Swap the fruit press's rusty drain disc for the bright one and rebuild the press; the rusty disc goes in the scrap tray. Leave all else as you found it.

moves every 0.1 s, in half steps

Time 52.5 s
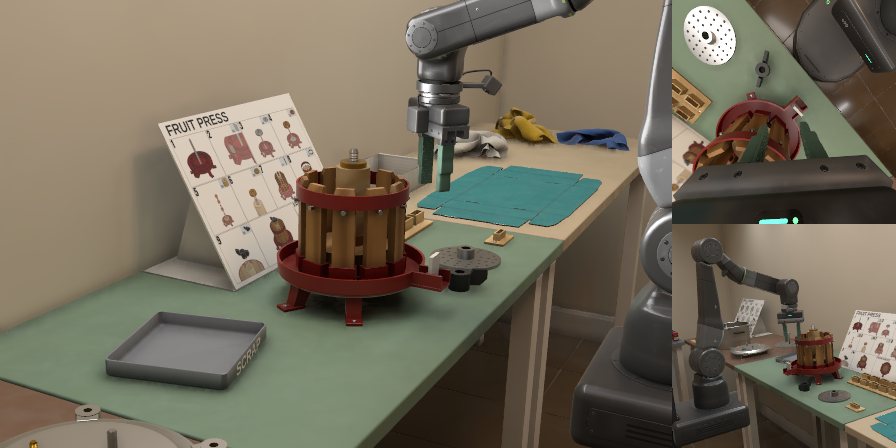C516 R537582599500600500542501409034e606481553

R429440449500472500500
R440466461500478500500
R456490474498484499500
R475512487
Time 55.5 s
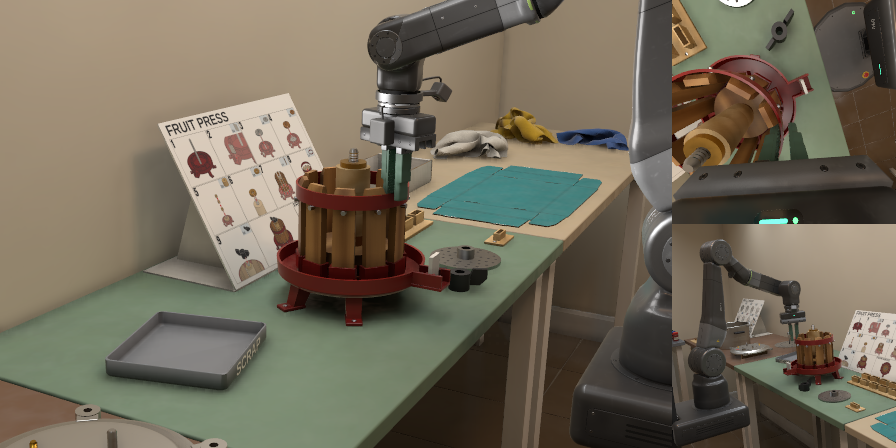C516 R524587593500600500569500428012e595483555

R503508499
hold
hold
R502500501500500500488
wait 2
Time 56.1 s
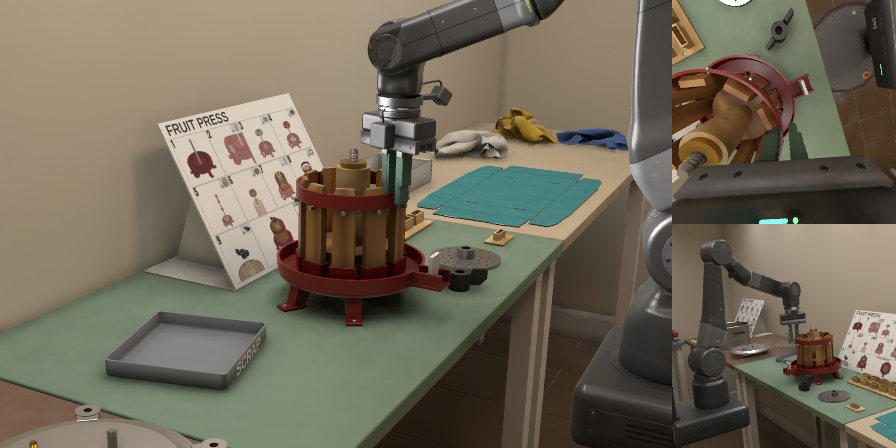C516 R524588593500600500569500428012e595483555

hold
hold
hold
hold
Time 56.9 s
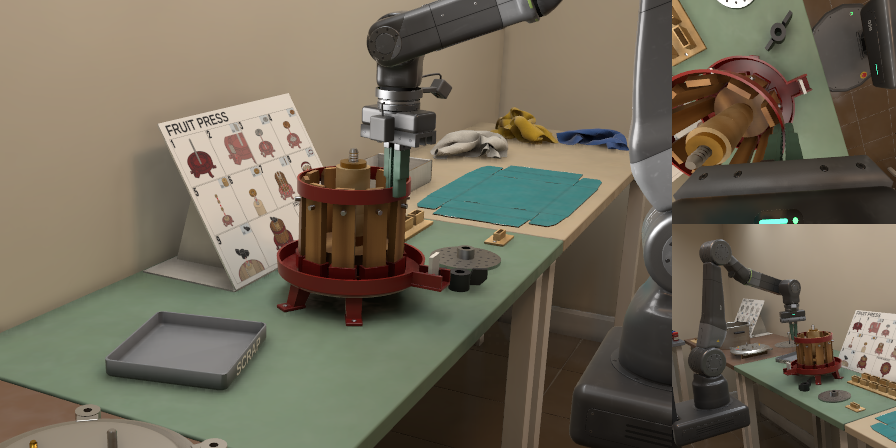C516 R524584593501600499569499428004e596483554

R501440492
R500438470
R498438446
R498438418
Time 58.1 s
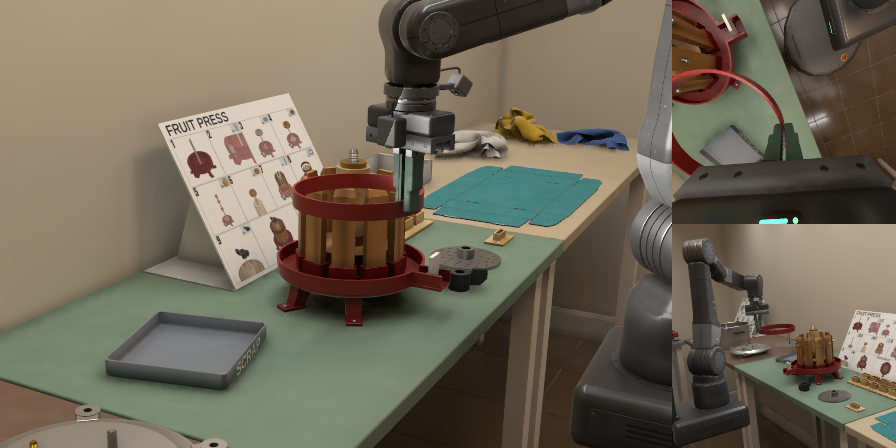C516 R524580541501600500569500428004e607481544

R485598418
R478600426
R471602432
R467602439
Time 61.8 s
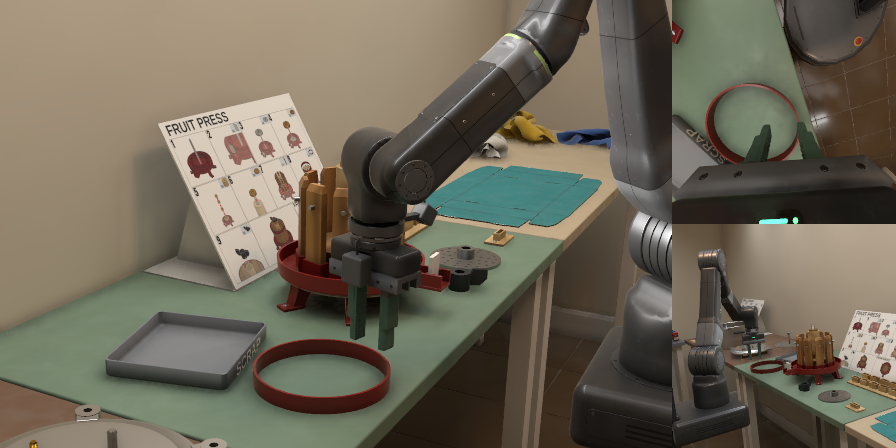C516 R513614527499600500574501433040e577490531

R504430601500484500500
R503430603502484501500
R503428603503484499500
R503428603501484498500
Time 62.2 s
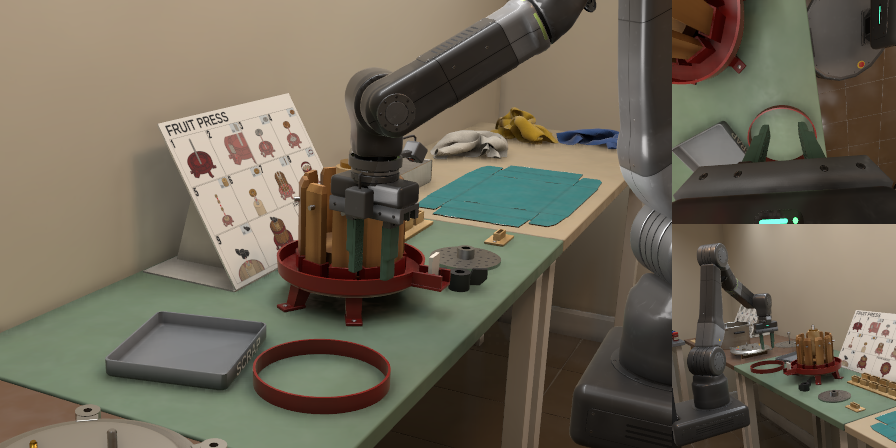C516 R513599548499600500581501442040e586485542

R503428603500484500500
R503430603500484500500
R503428603502484501500
R503428603503484499500
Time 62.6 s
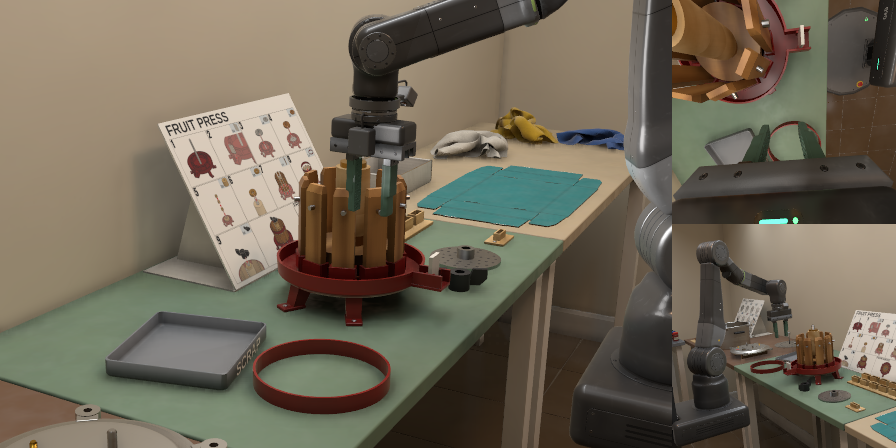C516 R513583571499600500588501452040e593483549

R503430603501484498500
R502432605500482500500
R502438607502482501500
R502446611502484501500
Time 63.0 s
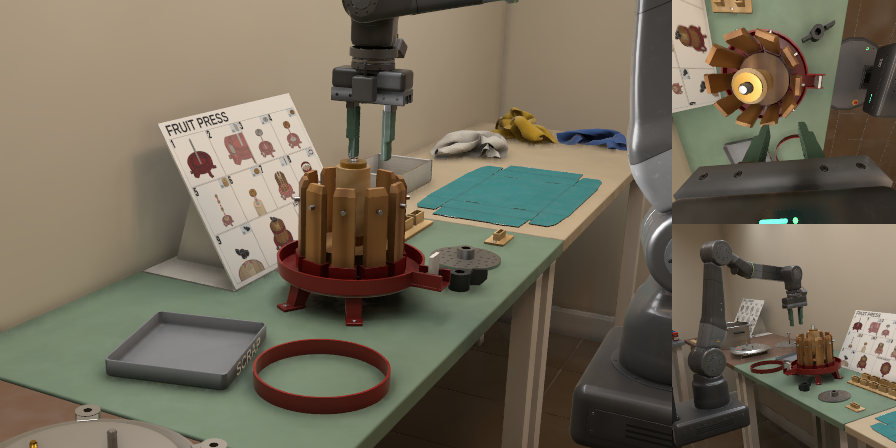C516 R513569594499600500593501464040e594483554

R498466616501482498500
R499486621501482498500
R498508618500482500500
R497524607502484501500
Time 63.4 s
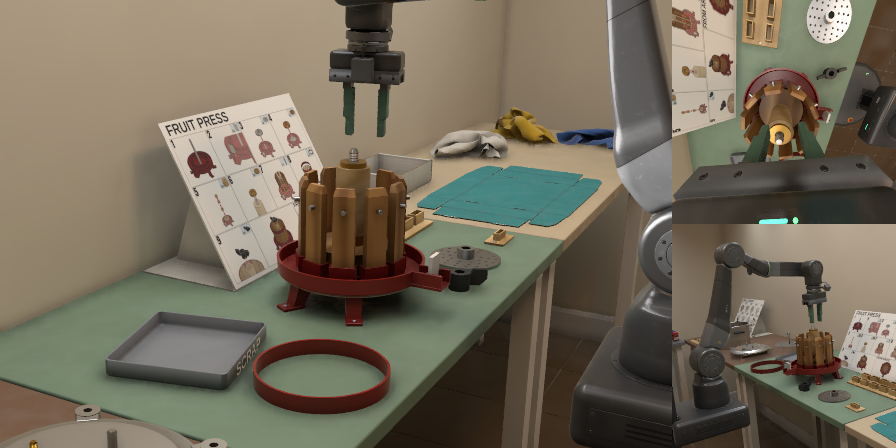C516 R513568619500600499597500477040e586487564

R497536584502488501500
R497542556502492501500
R499538527
R502532507502498501500
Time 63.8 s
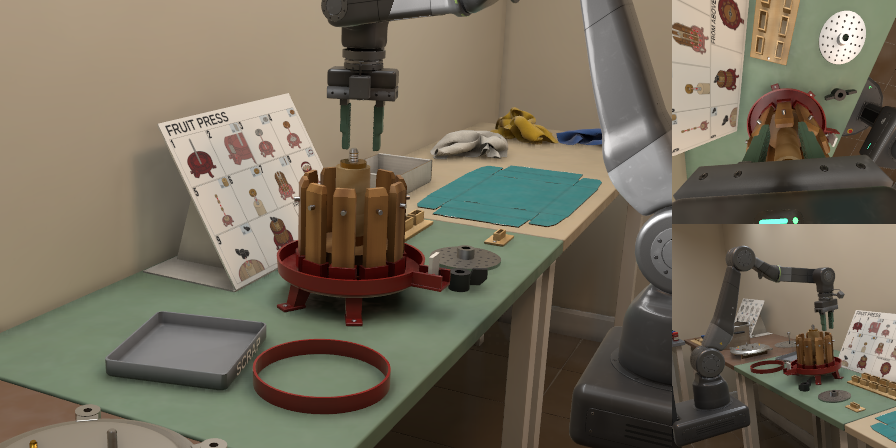C516 R512576630500600500598500482040e579491571

R502518501
R503508499
R501502498
hold
hold
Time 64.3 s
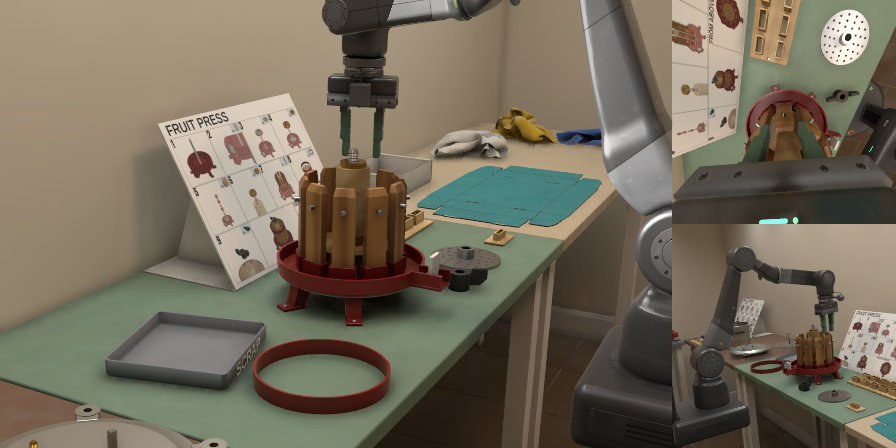C516 R512578630500600500598500482040e578491572

hold
hold
hold
R501498496
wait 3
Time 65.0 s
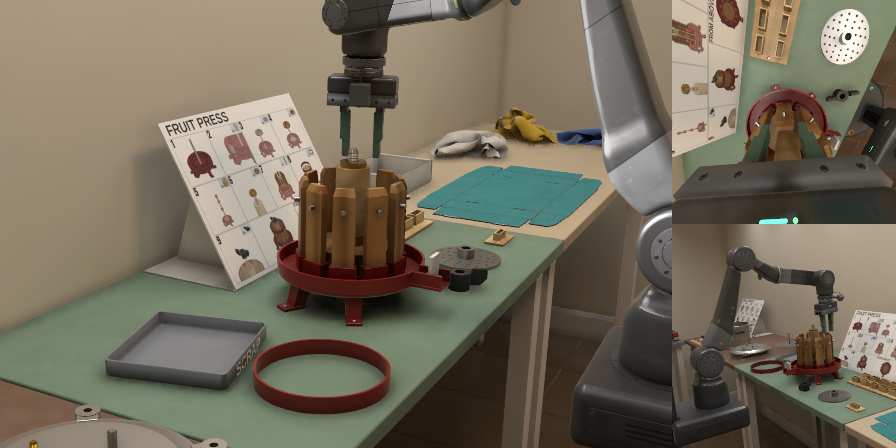C516 R512578630500600500598500482040e578491572

R503514499
R503530499
R501540498
R501540498
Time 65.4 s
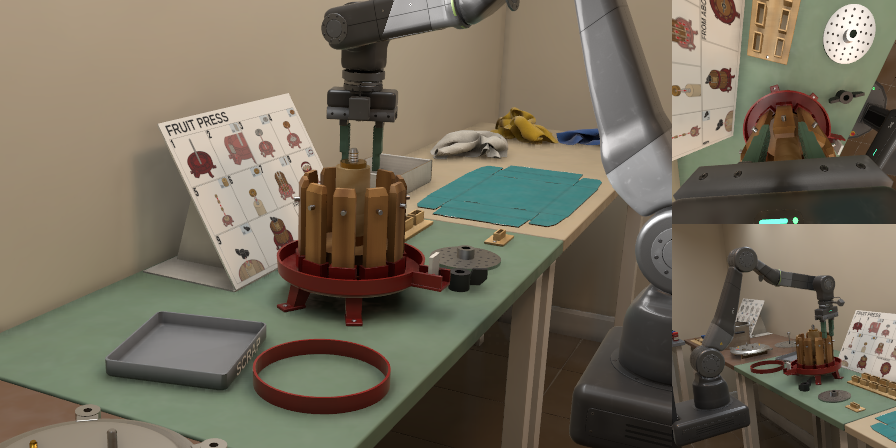C516 R512585630500600500598500482040e577492572

R503534499
R503526499
R503514499
hold
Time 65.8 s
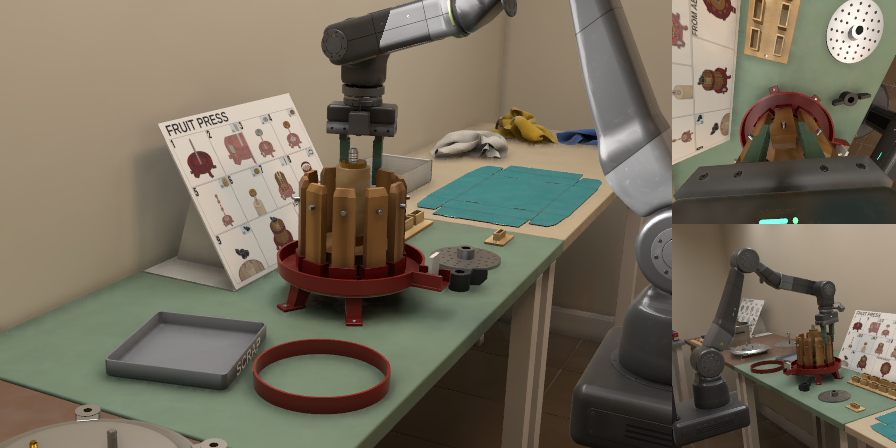C516 R512590630500600500598500482040e575493573

R501500498
R501500498500500500460
hold
hold
hold
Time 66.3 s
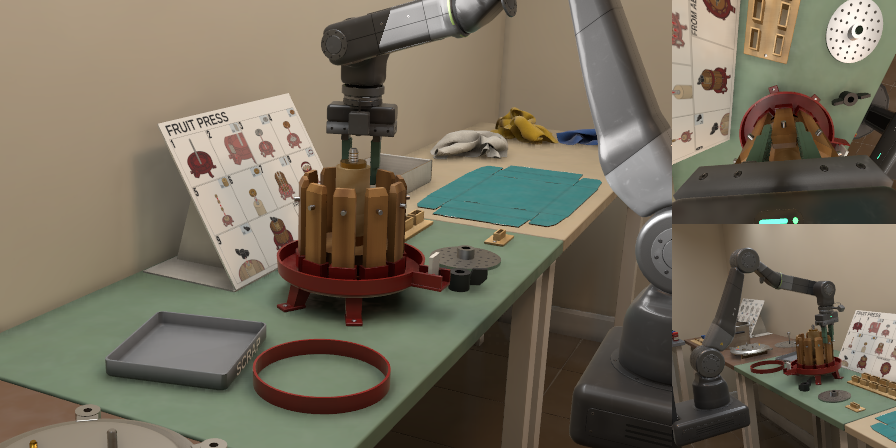C516 R512590630500600500598500482033e575493574

hold
hold
hold
hold
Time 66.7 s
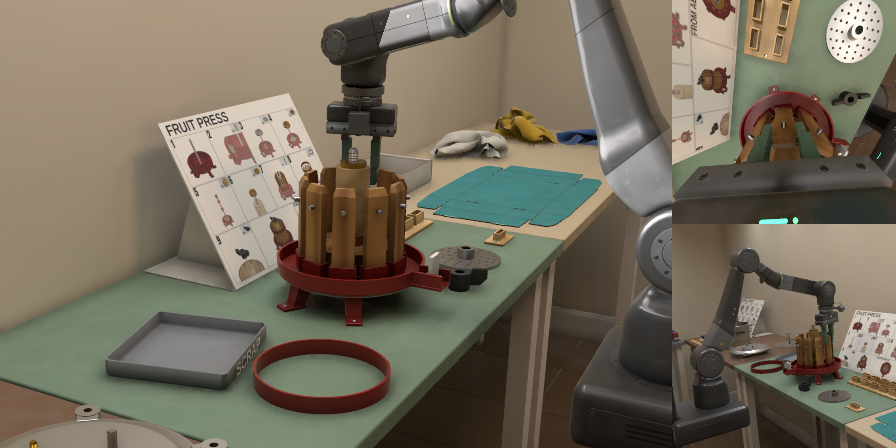C516 R512590630500600500598500482033e575493574

hold
hold
hold
hold
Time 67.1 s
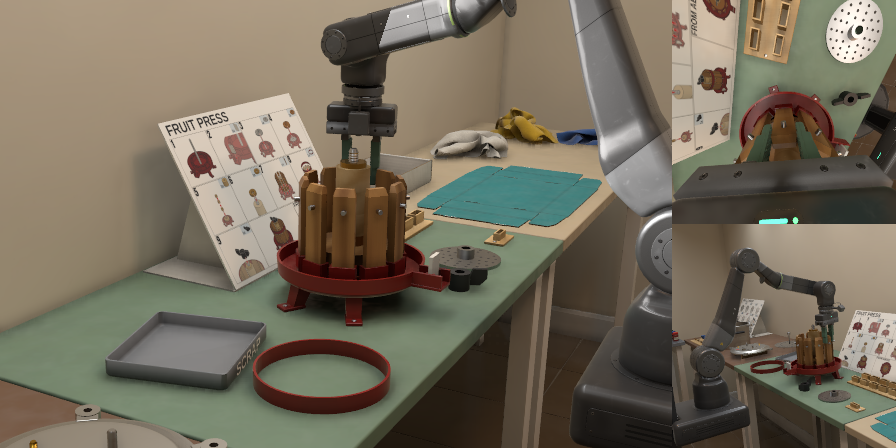C516 R512590630500600500598500482033e575493574

hold
R500480500
R502458501
R501444503500504500500
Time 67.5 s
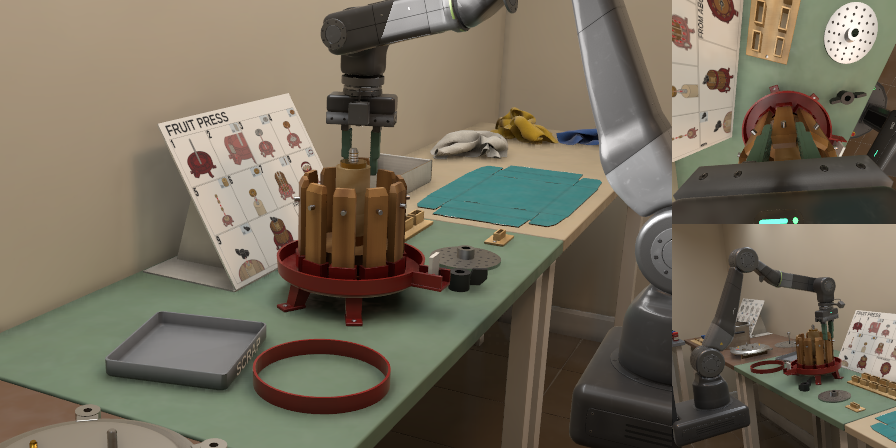C516 R512584630500600500598500482033e576492573

R500442506500514500500
R497452520500534500500
R494468534500556500500
R493488544500568500500
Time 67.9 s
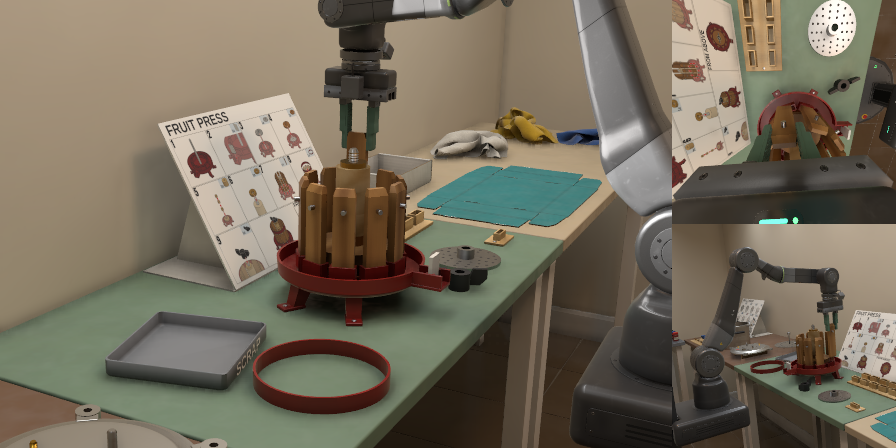C516 R510576635500600500588500453033e577492574

R495502549500572500500
R498512552500574500500
R495516554502574501500
R495518554502574501500
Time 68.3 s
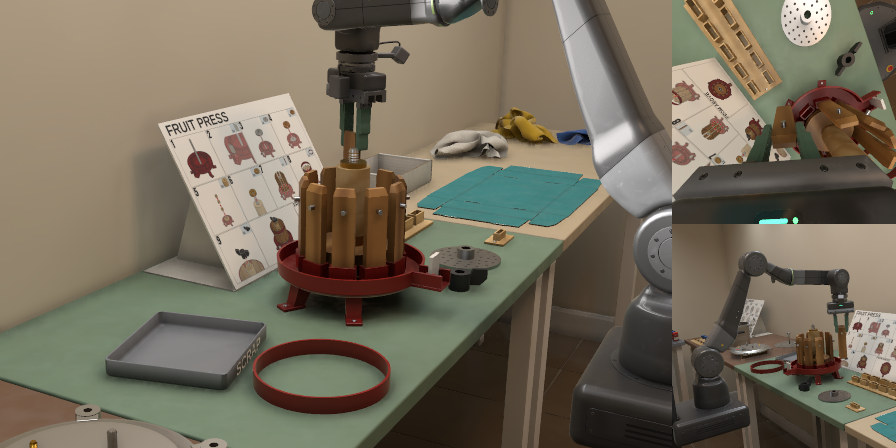C516 R509579647500600500550500414033e572497581

R495518554500576500500
R497518554500576500500
R497518554500574500500
R497518554500574500500
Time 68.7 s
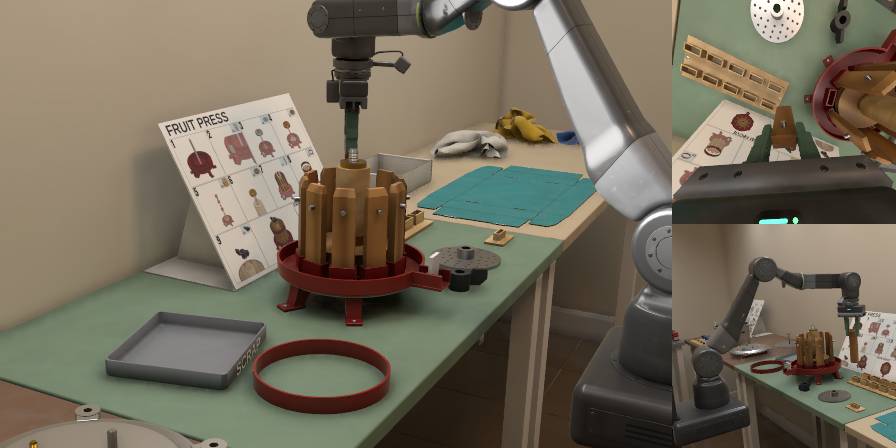C516 R508583659500600499496499400033e567503589

R496518552500572500500
R497524544502564501500
R499530533502550501500
R500530519500530500500
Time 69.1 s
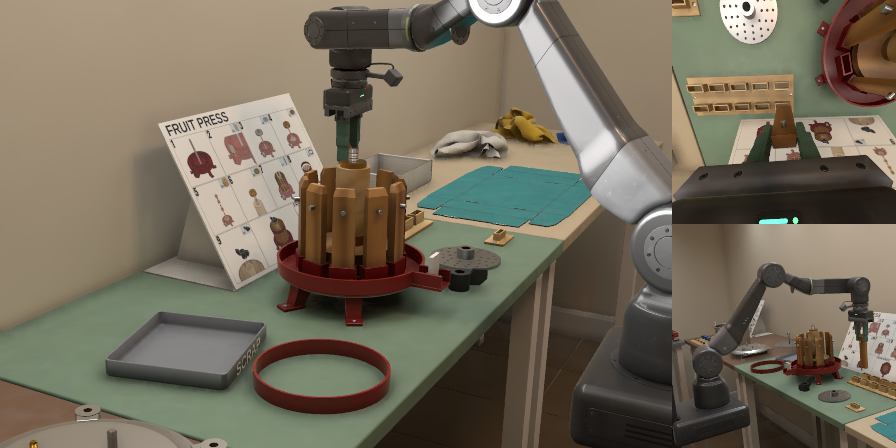C516 R507589668500600500455500411033e564509596

R499528508500512500500
R500518500
R501508496
hold
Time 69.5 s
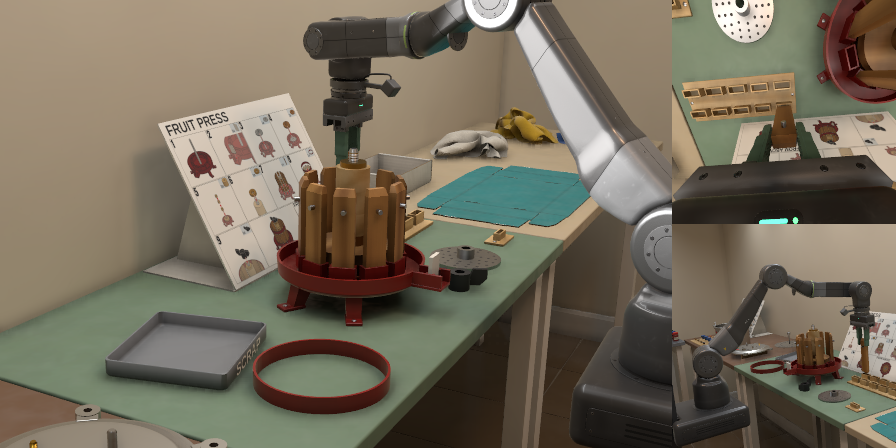C516 R507593669500600500453500412033e563511598

R501498498
hold
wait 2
R501502498
R498504499502502501500
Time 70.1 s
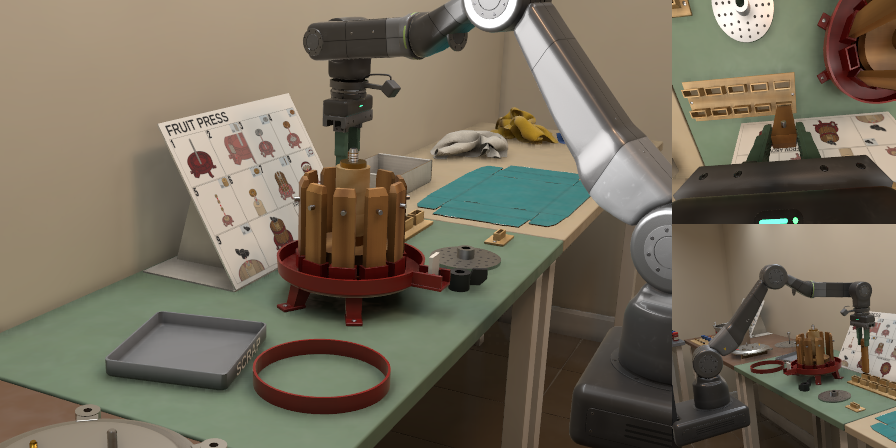C516 R507593669500600500453500412033e562511598

R498506499
R501508498
R503508499
R501508498
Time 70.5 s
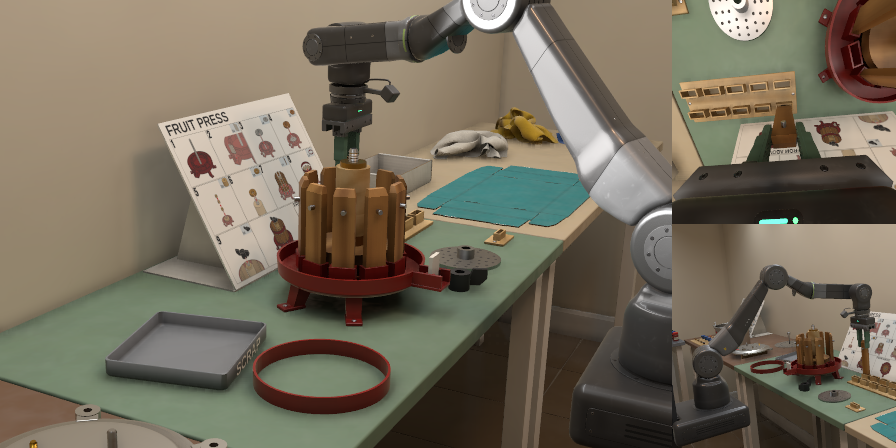C516 R507595669500600501452500412033e562512598

R501508498
R501508498
R501508498
R501508496
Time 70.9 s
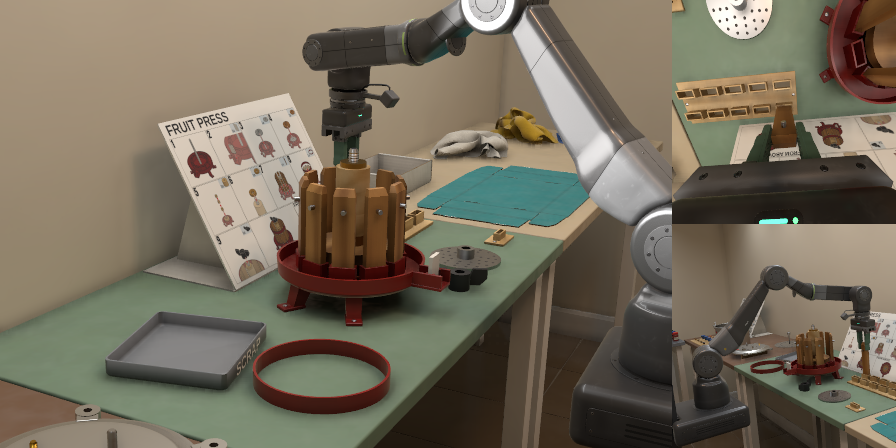C516 R507598669500600501452500412033e562512599

R501508496
R503508499
R503508499
R501508498500500500510
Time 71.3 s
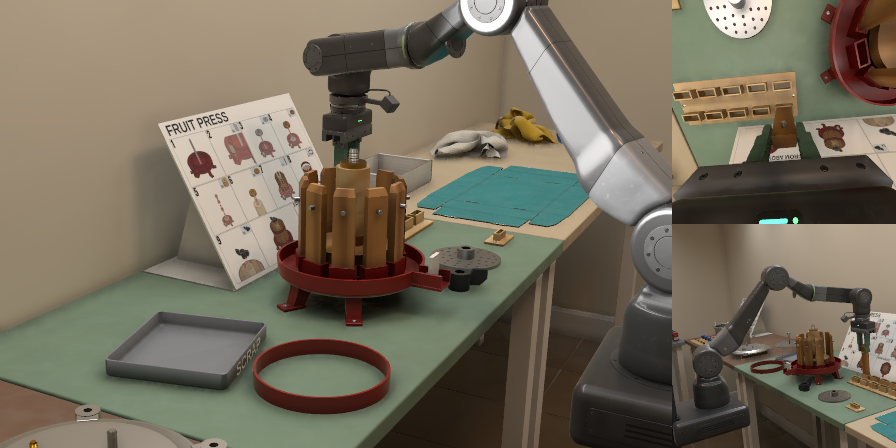C516 R507600669500600500452500412033e561513599

R501504498500500500507
hold
R501498498
hold
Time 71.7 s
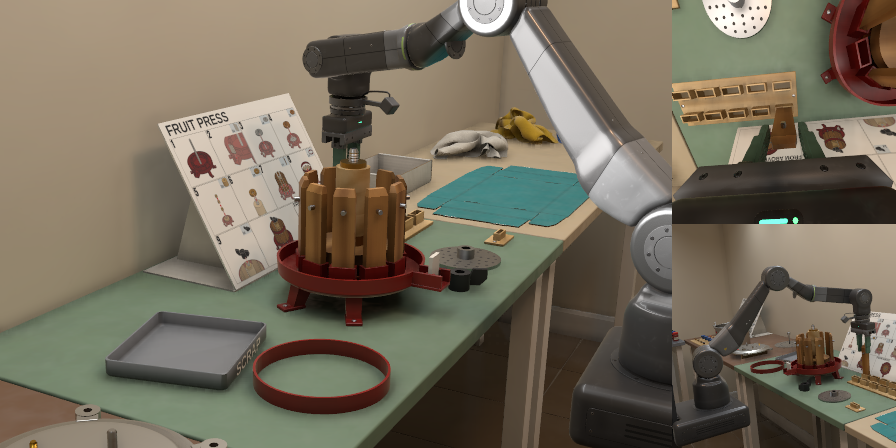C516 R507600669500600500452500412040e561513599

hold
hold
hold
hold
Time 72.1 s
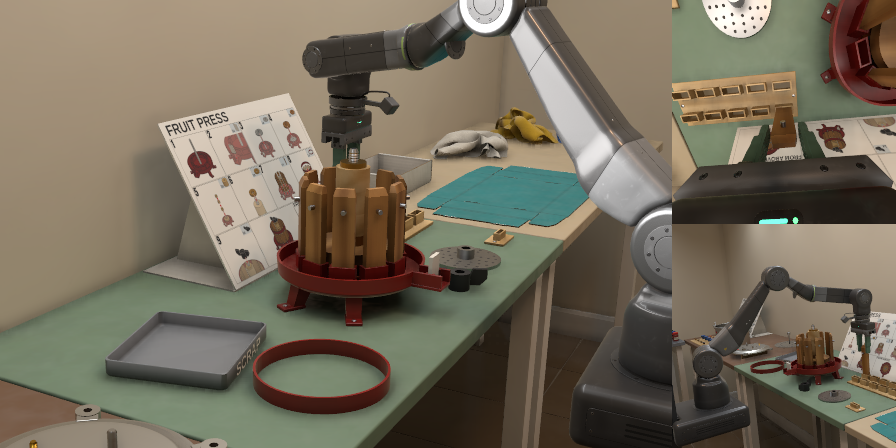C516 R507600669500600500452500412040e561513599

hold
hold
hold
R501476498
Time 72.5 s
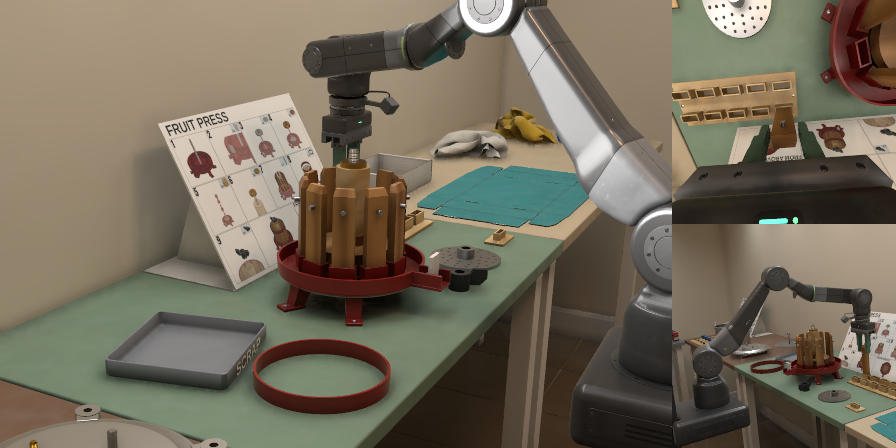C516 R507600669500600500452500412040e561513599

R501452496500498500500
R506430489500490500500
R509422482500478500500
R516418463500458500500
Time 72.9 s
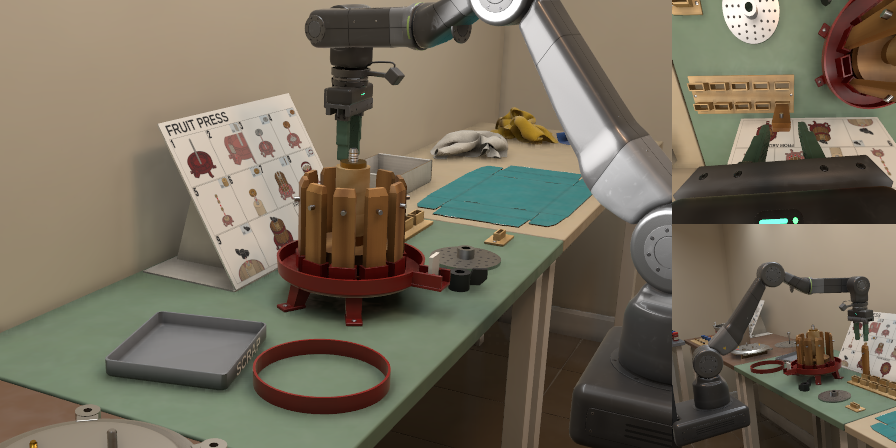C516 R508585667500600500463500407040e564509596

R522422444500440500500
R529432425500430500500
R531448413500428500500
R534468402500426500500
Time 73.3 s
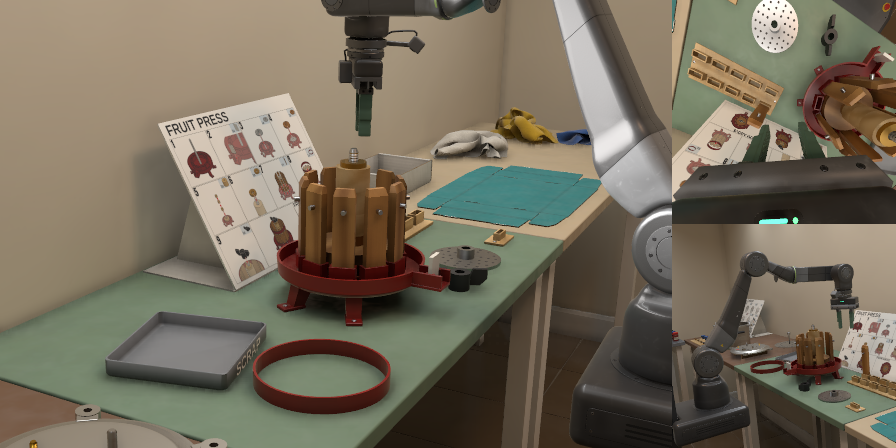C516 R514572650499600500514501401040e574497584

R536486394501426498500
R536496396501432498500
R533502403498438499500
R526512422498450499500
